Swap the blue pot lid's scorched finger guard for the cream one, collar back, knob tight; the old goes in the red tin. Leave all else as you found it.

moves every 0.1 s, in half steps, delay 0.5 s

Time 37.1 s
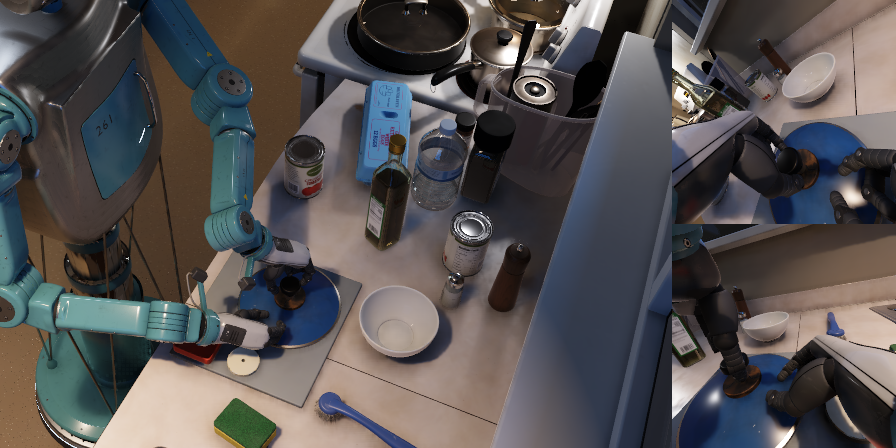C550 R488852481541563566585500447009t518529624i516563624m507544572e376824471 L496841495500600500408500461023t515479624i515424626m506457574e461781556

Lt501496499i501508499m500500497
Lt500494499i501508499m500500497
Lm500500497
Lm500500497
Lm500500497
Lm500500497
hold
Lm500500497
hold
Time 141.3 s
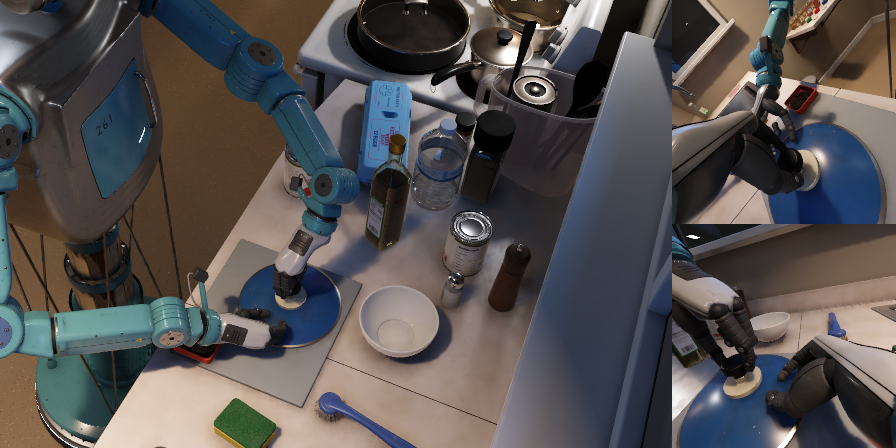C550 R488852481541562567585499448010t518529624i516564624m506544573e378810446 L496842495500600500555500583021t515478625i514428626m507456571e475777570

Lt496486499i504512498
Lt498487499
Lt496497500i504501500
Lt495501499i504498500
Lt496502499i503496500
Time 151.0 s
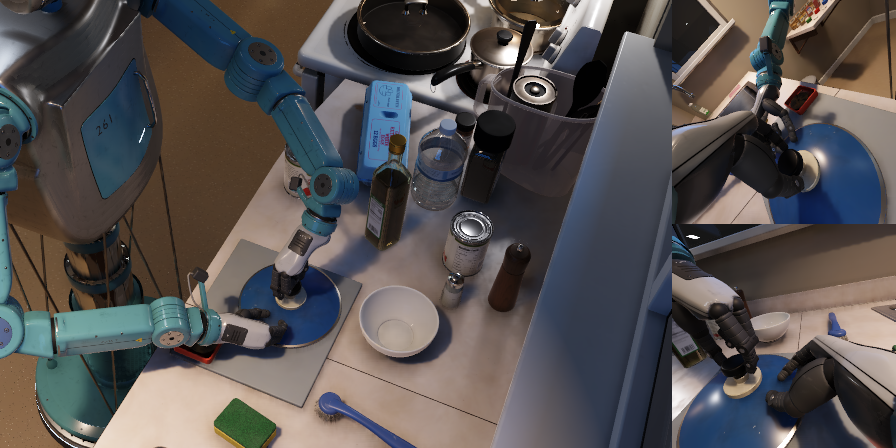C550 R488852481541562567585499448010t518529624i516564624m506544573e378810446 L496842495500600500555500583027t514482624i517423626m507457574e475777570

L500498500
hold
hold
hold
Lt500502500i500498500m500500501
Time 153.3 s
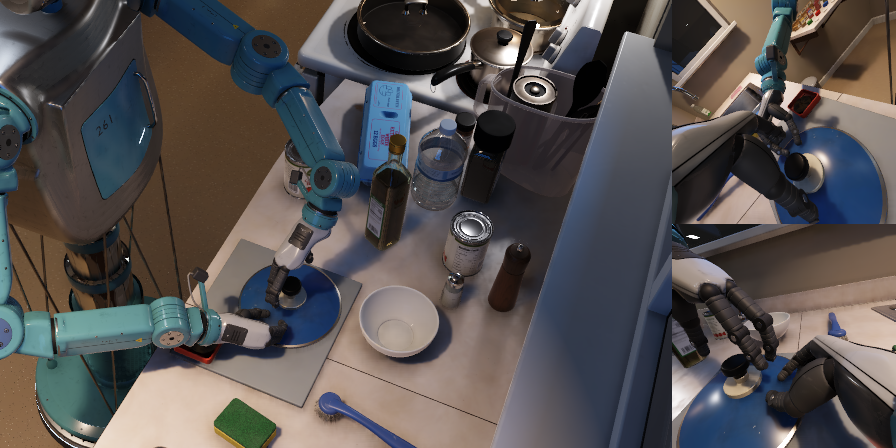C550 R488852481541562567585499448010t518529624i516564624m506544573e378811446 L496838495500600500555500583096t515512623i524396625m506393625e477774573

L498500500498434502500t500494500i500511500m500512500e510484519
L498502500498432502500t500496500i500511500m500511500e497528518
L500502500500422502500t500498500i500505500m500505500e489548507
L504500500500410500500i500504500m500504500
L504498498500404498500t500501500i500501500m500501500
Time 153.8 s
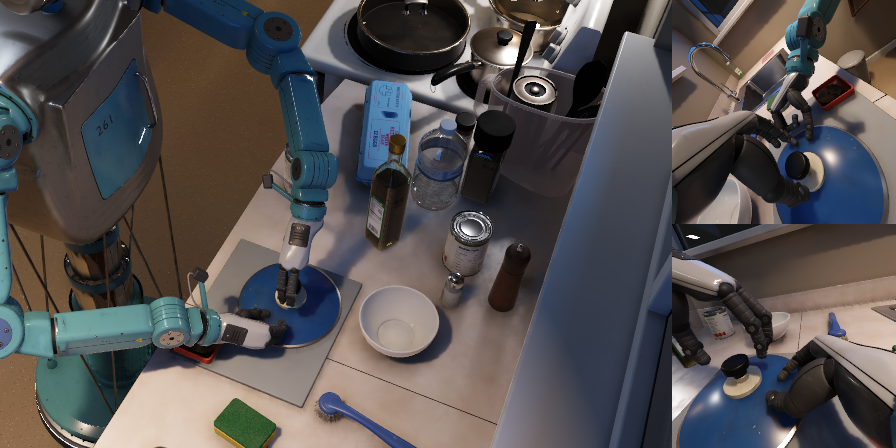C550 R488852481541562567585499448010t518529624i516564624m506544573e378811446 L497838495501600501509499600067t515492624i523410626m506410625e484770585

L504500498500400498500t500496499i500503499m500504499
L502500498500398498500t500499500i500501500m500501500
L502500498500398498500t500496500i500502500m500502500e457514421
L502502498502398500500t500500501i500499500m500499500
L502504500502402500500m500499500e443498410
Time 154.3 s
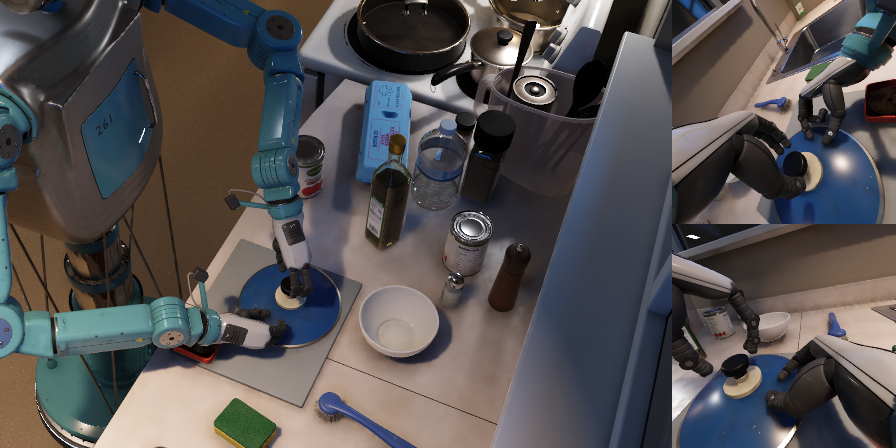C550 R488852481541562567585499448010t518529624i516564624m506544573e378810446 L496838496499600501445499583045t515484624i523423626m506423625e483775587

L498512502502424500500t500501500
L500518502502450500500
L500522502500470500500
L500518500500482500500
L500512498500490500500
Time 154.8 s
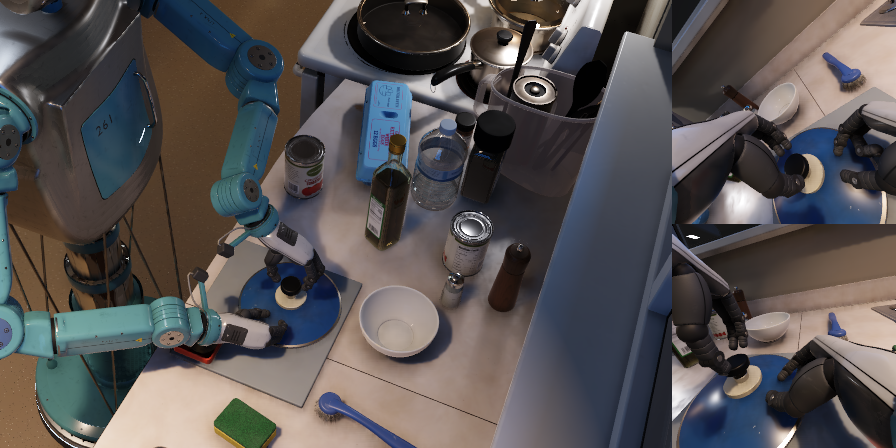C550 R488852481541562567585499448010t518529624i516564624m506544573e378811446 L497838495500600499400500506040t515481624i523426625m506426625e473780570

hold
hold
hold
Lt500494500i500505500m500505500
Lt500489500i500510500m500511500
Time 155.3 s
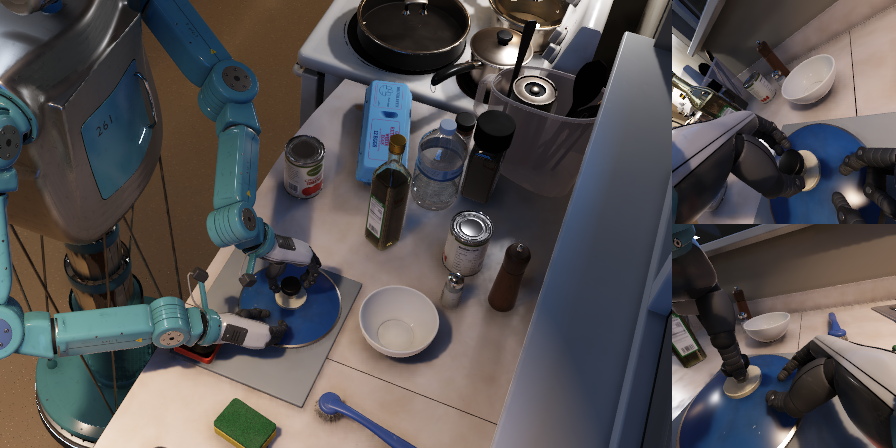C550 R488852481541562567585499448010t518529624i516564624m506544573e378811446 L497842495500600499407500462042t515482624i523425625m506425625e463780558

Lt500496499i500501500m500501499
Lt501487497i500504499m500505498
Lt502474492i499509497m500510495
Lt503469490i498514497m499514495
L502500500500518500500i498513497m499514495
L504500500500548500500t502476493i499511498m500513497e544500547
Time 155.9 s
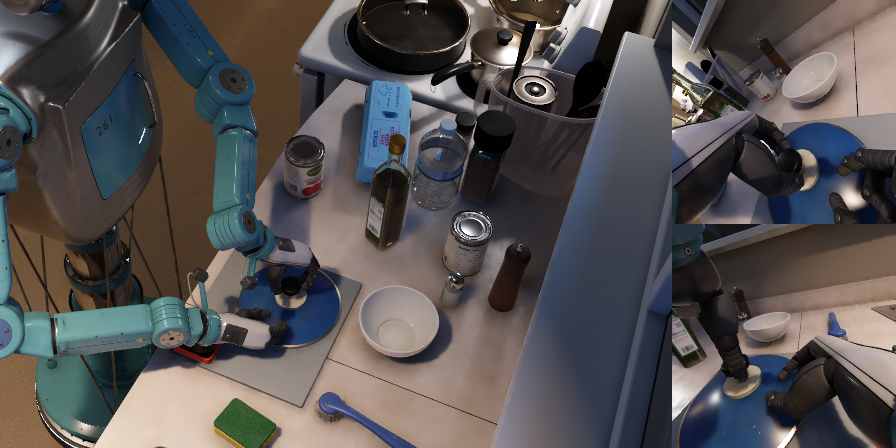C550 R488852481541562567585499448010t518529624i516564624m506544573e378811446 L497842495500600499408500461034t515478625i524429625m506429626e462781557

L504500502500570500500t501478493m500512496
L502500502500578500500t502474492i499512497m500513496
L502502500500578500500t502471490i498514496m500514495e542510571
L502502500500578500500t502469489m500515495
L502500500500578500500
L504500500500578500500
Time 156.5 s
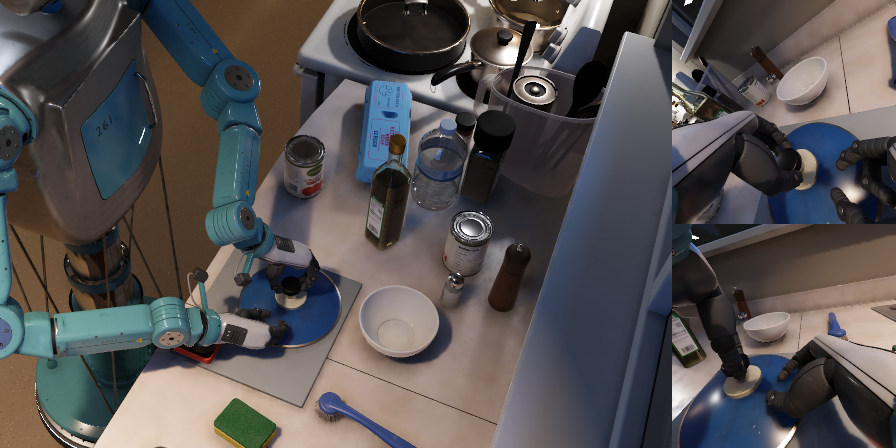C550 R488852481541562567585499448010t518529624i516564624m506544573e378811446 L496842495500600499403500476031t516475624i523430625m506429625e466781561

L504502500500580500500
L502502500500580500500
L504500500498562500500e518476525
L504500498498530500500
hold
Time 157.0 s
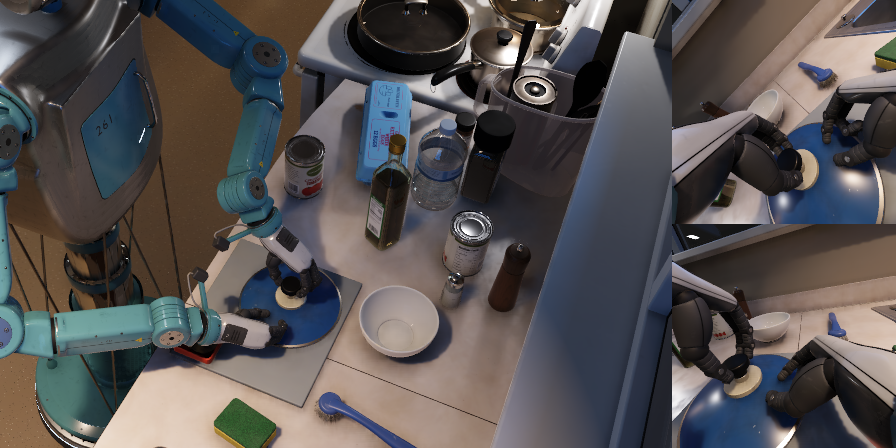C550 R488852481541562567585499448010t518529624i516564624m506544573e378811446 L496842495500600500411500545031t516476624i524430625m506430625e478781579

hold
L502502498500526502500
L502502498500552502500t500469489
L502502498500564500500
L502500498498560500500
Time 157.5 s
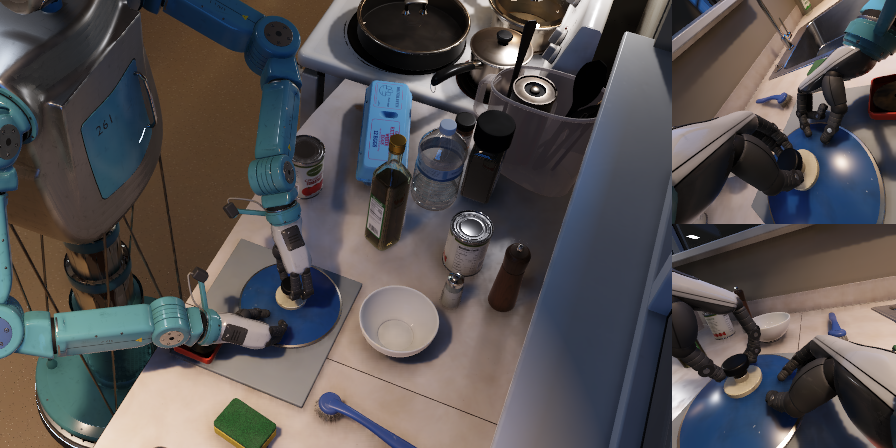C550 R488852481541562567585499448010t518529624i516564624m506544573e378810446 L496842495500600500449501586031t517476624i524430625m506430625e483777588

L502500498498538500500
hold
Lt498469489
hold
L502500498500506500500
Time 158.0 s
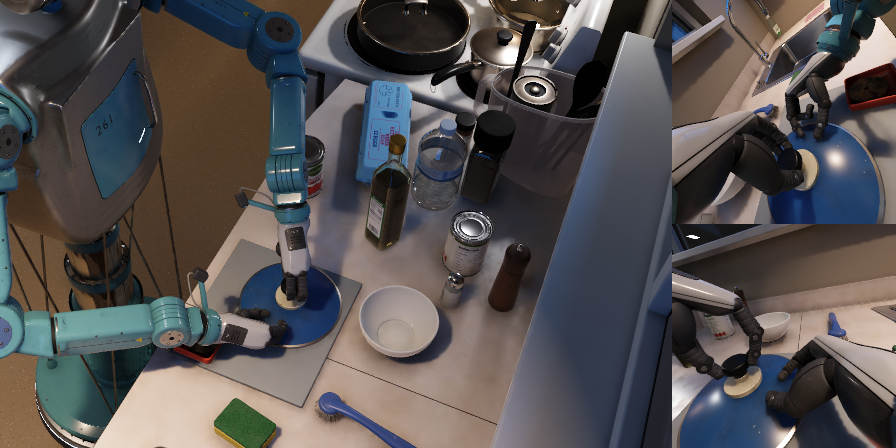C550 R488852481541562567585499448010t518529624i516564624m506544573e378810446 L496842495500600500477500597031t517476624i524430625m506430625e483774588

L502500498500528500500
L502502498500552500500
L502502498500564500500t497469489
L502500498500564500500
L500500498498542500500
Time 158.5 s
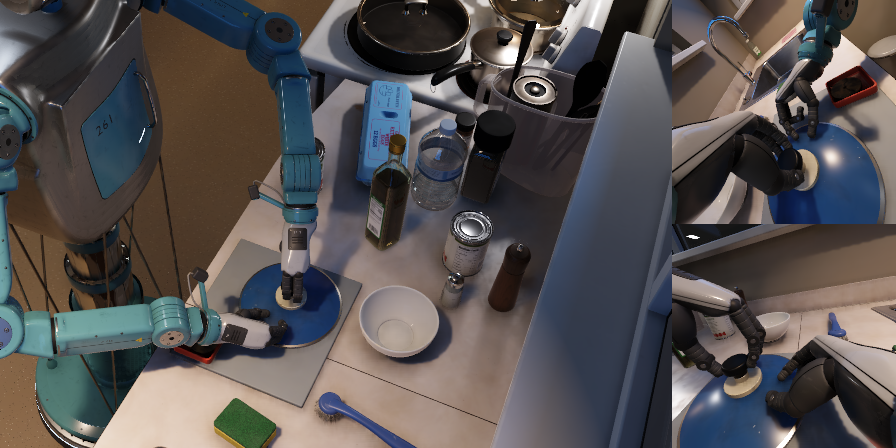C550 R488852481541562567585499448010t518529624i516564624m506544573e378810446 L497842495500600500493500600031t518476624i524430625m506430625e483775587

Lt495469489
L500500498500504500500
hold
hold
Lt496477493i499511498m501510497
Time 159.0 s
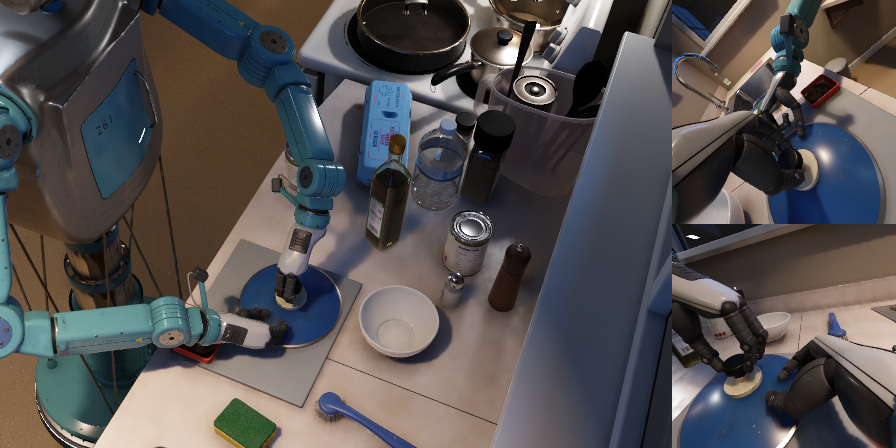C550 R488852481541562567585499448010t518529624i516564624m506544573e378811446 L497842495500600500534500594030t518476624i523430625m505431625e479778580

Lt498492498i500504499m500504499
Lt500501500i500499500m500499500
Li500499500m500499500
Lt499501500i500498500m500498500
Lt499501500i500497500m500497500
Lt499503500i500496500m500496500
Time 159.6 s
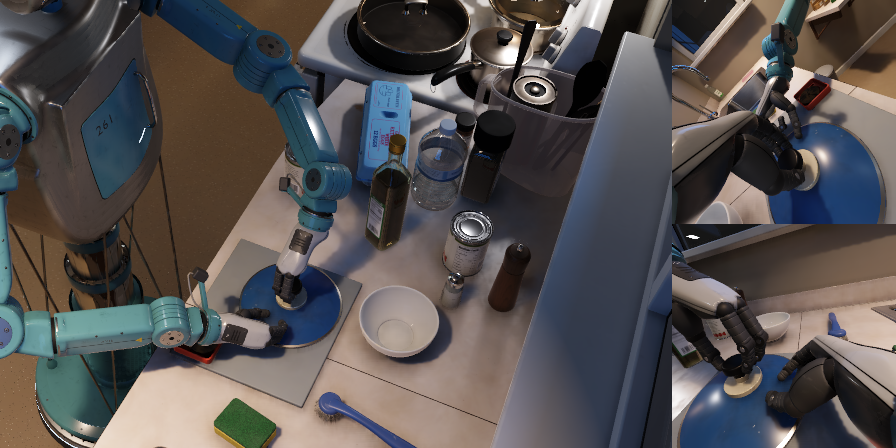C550 R488852481541562567585499448010t518529624i516564624m506544573e378811446 L497842495500600500540500592031t519476624i523430625m505430625e478778578

Lt499503500i500498500
Li500501500
L500502500t498502500i500501500
Lt498501500i500499500m501500500
Lt497500500i500499500
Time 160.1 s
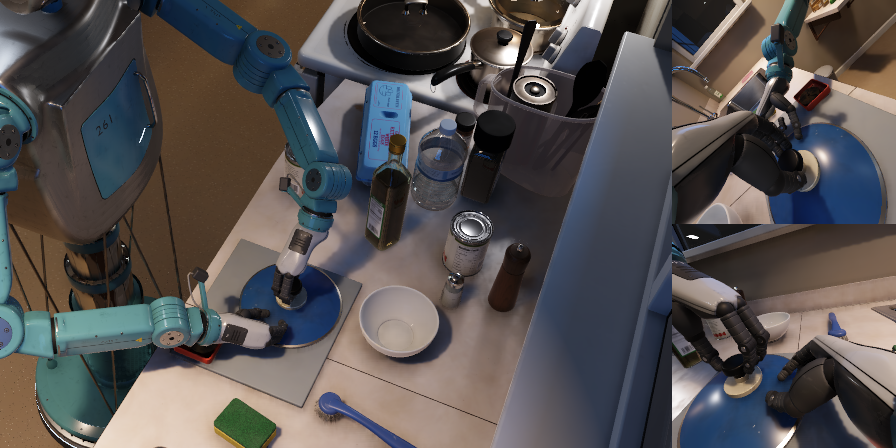C550 R488852481541562567585499448010t518529624i516564624m506544573e378811446 L497842495500600500541500591037t519480625i524427625m505427625e478778578

Li500499500
hold
hold
R502500500500500500500
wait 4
R500500500
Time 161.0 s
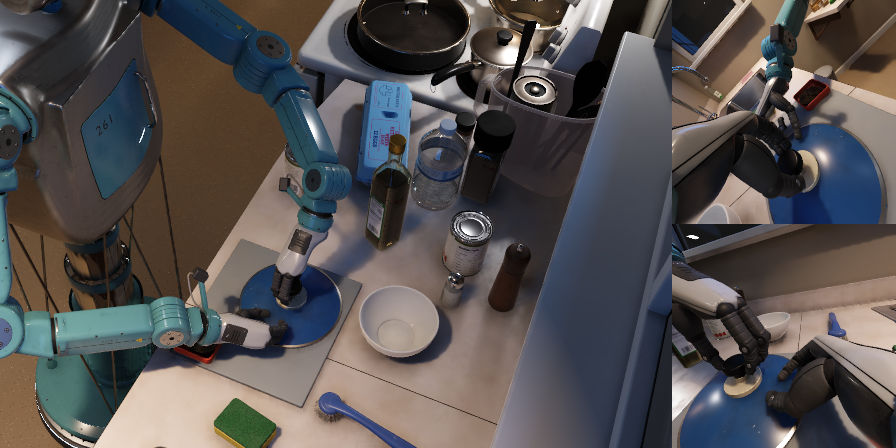C550 R488852481541562567585499448010t518529624i516564624m506544573e378811446 L496842495500600500541500591042t516482625i524425625m506425625e478778578

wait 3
L500478500t500502500i500498500m500497500
R500498500t499497500i500502500 L500456502t500504500i500496500m500496500
R498486502500500502500t499492500i500507500m500500501 L499446508496498498500m500496500
R494472504t499488500i499511500 L495450518492494497500
R490458503m500500501 L494456531485488493500
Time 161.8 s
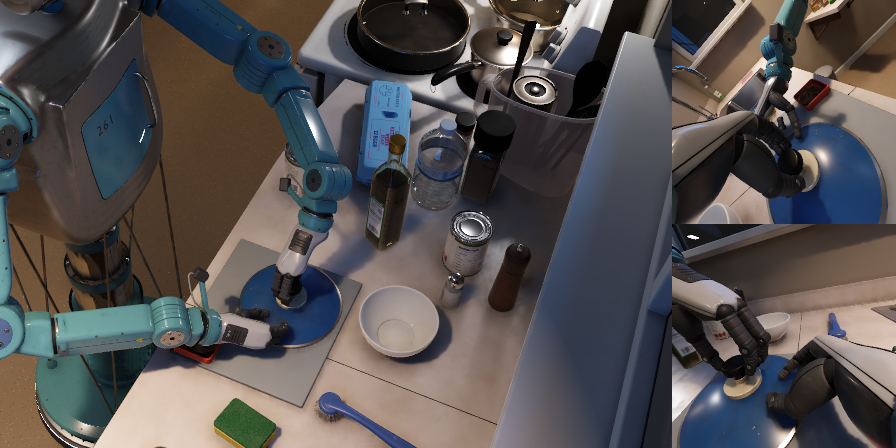C550 R489851481541562567585499448013t516527624i516567625m506544573e378810446 L497842495500600500541500591042t516482625i524425625m506425625e478778578

R482448499 L489462541477482492500
R462446497498498500500i500502500 L486464547473480490500e521488611
R444450499 L484466549473482490500
R434454497500500500500 L484466547473482490500
R431458496 L484466547473480490500
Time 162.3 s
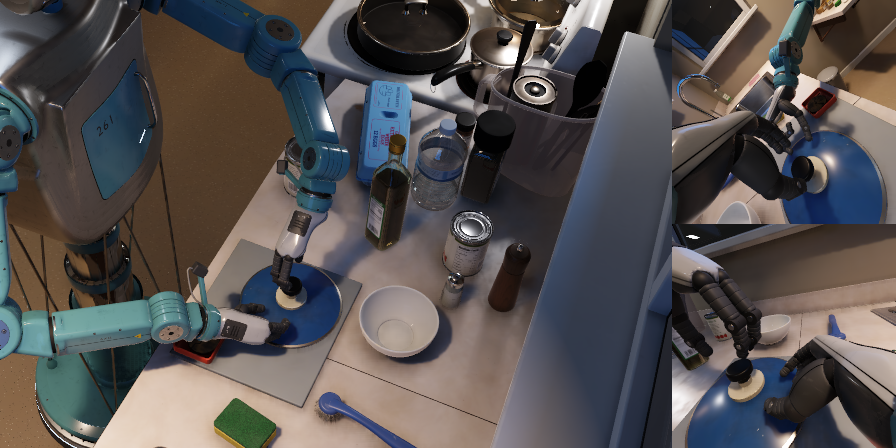C550 R488848482541562567585500448026t515518624i515576625m506544573e377810446 L496831497502600495538503593050t515486625i524421625m506421625e483774585

R431458496 L484466547473480490500
R434460497 L484466545475482490500
R446466498 L483468543475482490500
R460474499 L487470543475482488500
R478486500 L491476535479486490500
